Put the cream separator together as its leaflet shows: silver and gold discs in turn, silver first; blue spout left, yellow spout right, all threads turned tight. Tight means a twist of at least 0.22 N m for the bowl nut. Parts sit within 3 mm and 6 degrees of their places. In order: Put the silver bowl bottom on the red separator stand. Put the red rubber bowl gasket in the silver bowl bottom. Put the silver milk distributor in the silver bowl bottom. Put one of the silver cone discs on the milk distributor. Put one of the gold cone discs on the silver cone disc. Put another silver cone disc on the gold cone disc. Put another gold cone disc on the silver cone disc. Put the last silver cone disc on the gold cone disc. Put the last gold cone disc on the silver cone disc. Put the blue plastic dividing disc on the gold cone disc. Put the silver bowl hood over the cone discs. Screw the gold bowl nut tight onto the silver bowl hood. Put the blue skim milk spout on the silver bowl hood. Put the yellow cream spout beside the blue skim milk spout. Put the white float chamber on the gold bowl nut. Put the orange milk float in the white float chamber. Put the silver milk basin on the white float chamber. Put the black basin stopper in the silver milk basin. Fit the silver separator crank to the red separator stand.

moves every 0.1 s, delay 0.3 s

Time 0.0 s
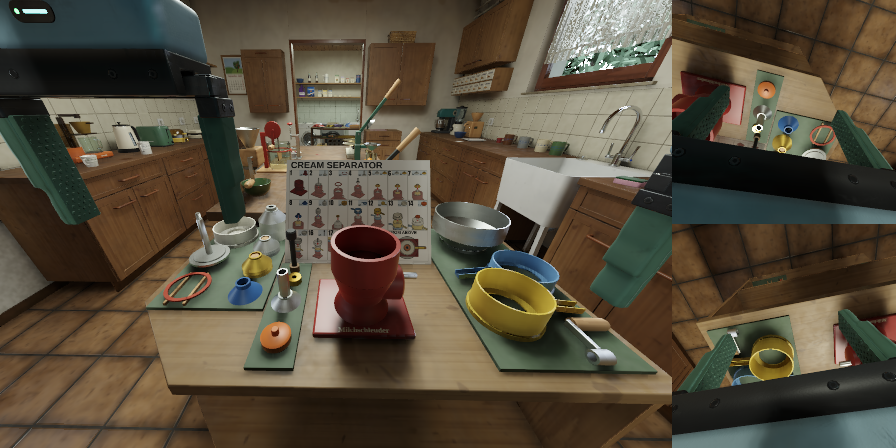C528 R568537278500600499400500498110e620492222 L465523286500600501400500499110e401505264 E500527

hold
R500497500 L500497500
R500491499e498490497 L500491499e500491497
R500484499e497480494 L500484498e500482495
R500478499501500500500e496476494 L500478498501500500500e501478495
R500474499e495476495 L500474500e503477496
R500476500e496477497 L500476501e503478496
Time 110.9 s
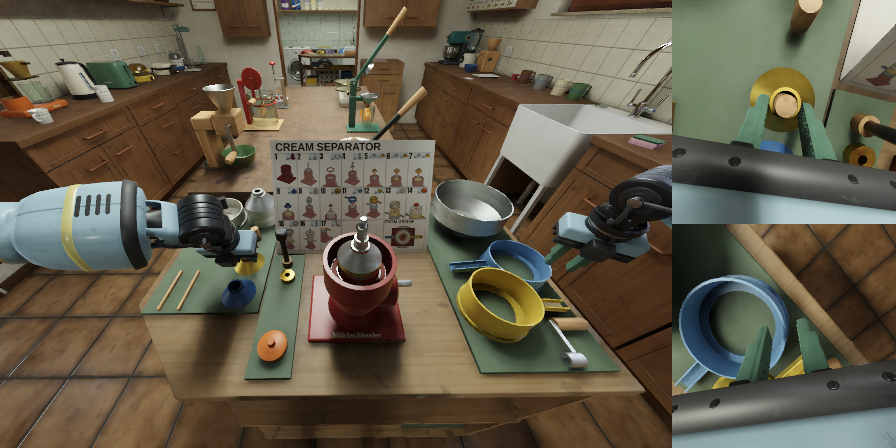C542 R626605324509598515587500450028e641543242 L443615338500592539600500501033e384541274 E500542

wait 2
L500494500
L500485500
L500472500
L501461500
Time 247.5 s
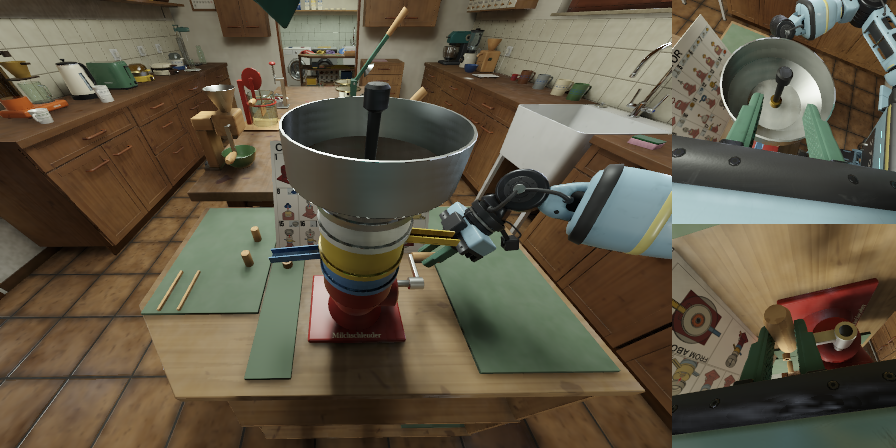C542 R549602326443582500500500400023e626542266 L491501306577562514517500402044e395515275 E500542

R491499500
R493499500
R496500500
hold
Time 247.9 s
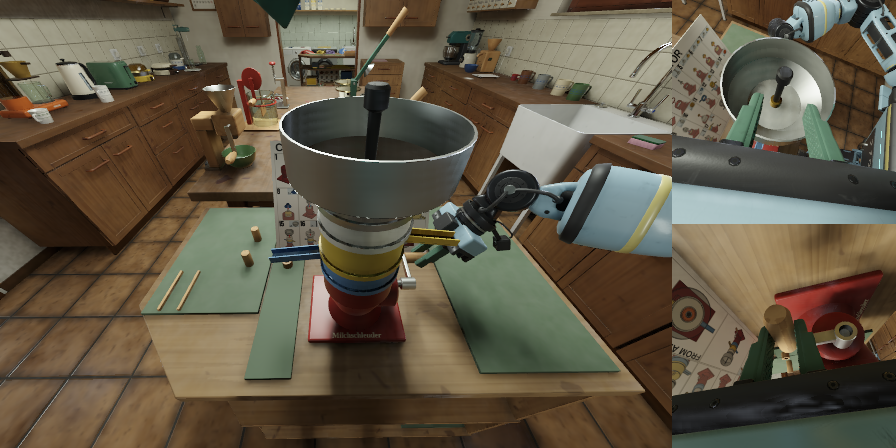C542 R544602326443582500500500400023e624542268 L491501306577562514517500402044e395515274 E500542

hold
R499507499500500500508
R499514498
R499517496
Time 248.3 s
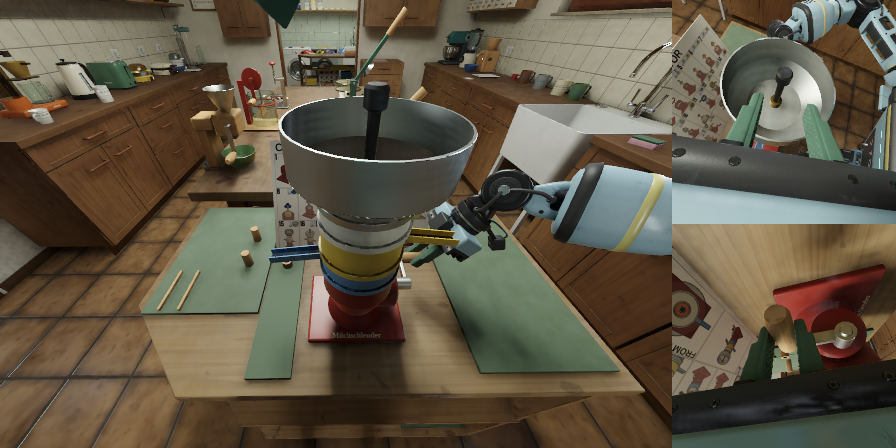C542 R543602326443582500501500400023e623542269 L491501306577562514517500402044e395515274 E500542

R499516494
R499517492
R499516489
R499514487
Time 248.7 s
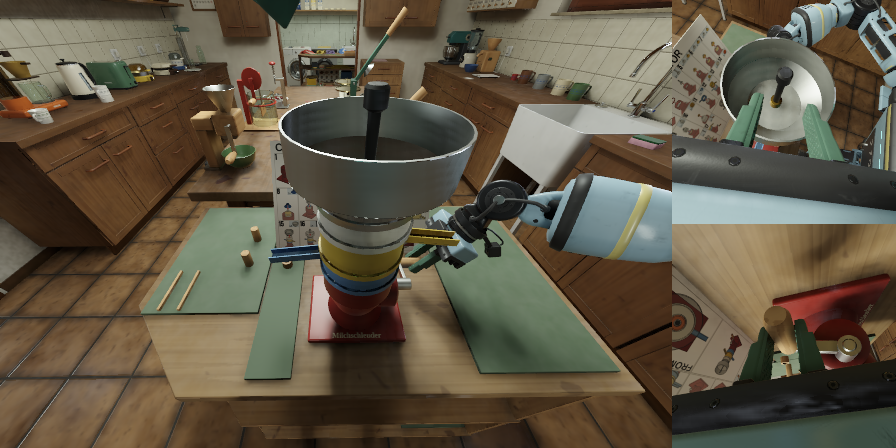C542 R543608325443582500500500400024e624545269 L491501306577562513517500402044e394515274 E500542

R499512486
R499510484
R499509484e505500495
R500508483e505499494
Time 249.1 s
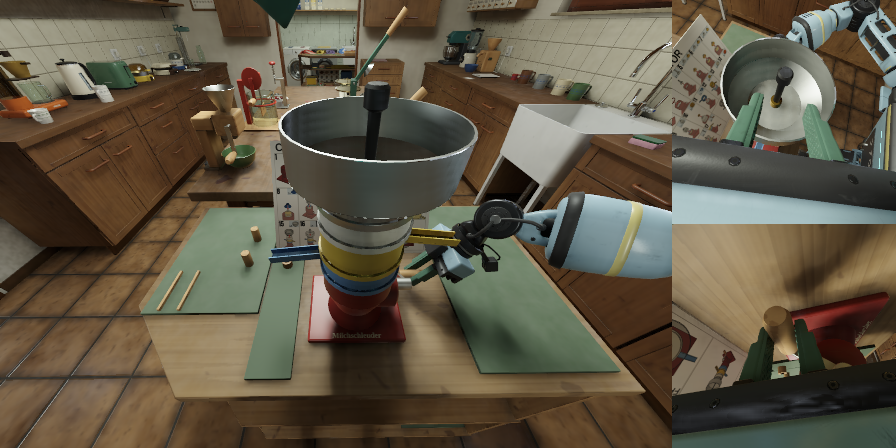C542 R542615320443582500500500400024e625547267 L491501306577562513517500402044e395515274 E500542

R500505483
R500503484
R500503486
R500501491
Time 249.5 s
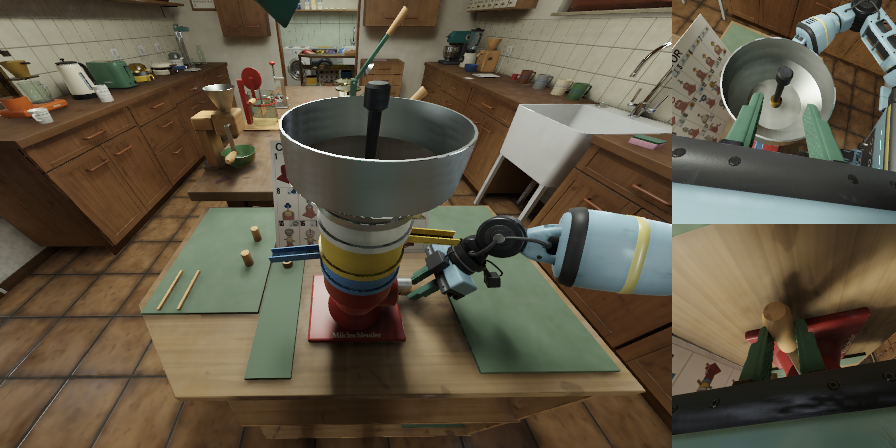C542 R542618314443582500500500400024e627547265 L491501306577562514517500402044e394515274 E500542

hold
hold
hold
R500500500500500500514
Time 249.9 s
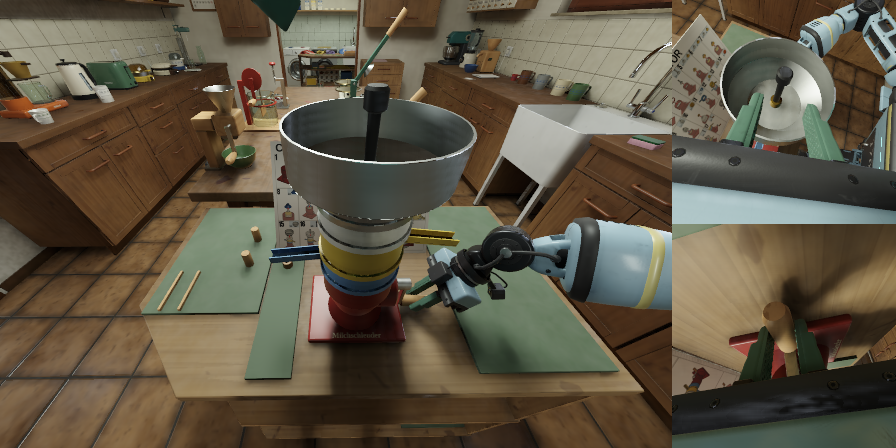C542 R542619309443582500500500400023e629547263 L491501306577562514517500402044e394516275 E500542

hold
hold
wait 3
R502497500
R506492500
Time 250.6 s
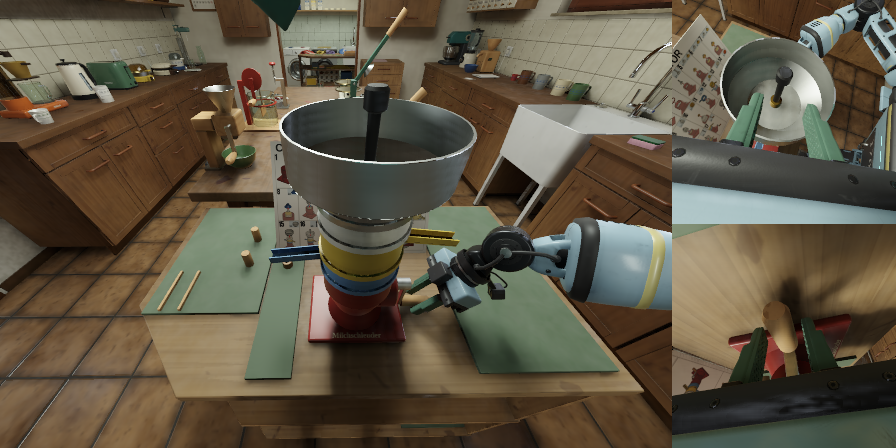C542 R542619309443582500500500400038e629548263 L491501306577562514517500402044e394516275 E500542

R511484500
R516476500
R522469500
R526462500
